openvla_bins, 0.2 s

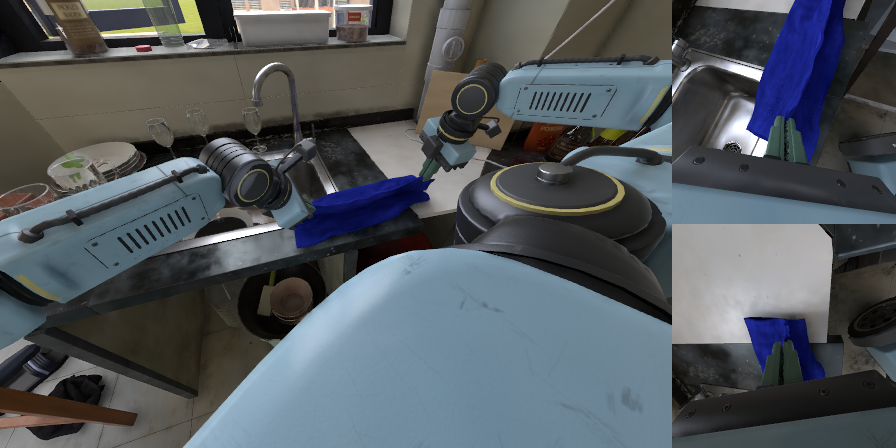R 221 -122 574, -10 49 87, 36 83 -43, 3. L -60 -35 497, 33 15 93, 48 83 -30, 3. Camera 1107, 0 -70 -71

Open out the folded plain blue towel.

128 128 128 128 128 128 4 127 128 128 127 128 128 0
